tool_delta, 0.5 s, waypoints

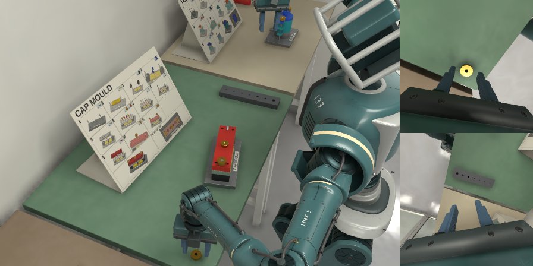R 247 744 1362, 0 100 0, -99 0 -14, 39. L -3 1011 636, -1 100 -1, 99 1 -16, 48. Base. Camera 1046, 0 68 74, 100 -1 0

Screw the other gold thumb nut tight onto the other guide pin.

R500501500 L500500520499501500500 B500500500
